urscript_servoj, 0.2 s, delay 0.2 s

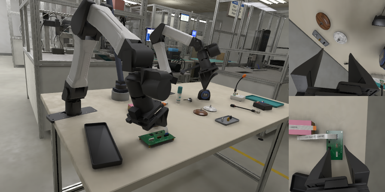R joints 2 20 99 55 66 91, 429 -176 76, 7 41 -91, 100 2 8, 42. L joints -18 -23 130 41 73 15, 322 322 113, 57 -12 -81, -35 86 -37, 75. Camera 772 -628 330, -65 70 -29, 70 70 10
servoj([0.0373, 0.3476, 1.7336, 0.9685, 1.1466, 1.5918]) # right
rq_move(114) # right
servoj([-0.3156, -0.4023, 2.2677, 0.7201, 1.2742, 0.2534]) # left
rq_move(0) # left

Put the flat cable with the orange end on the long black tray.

servoj([0.1240, 0.2868, 1.6702, 1.0361, 1.3010, 1.4529]) # right
rq_move(116) # right
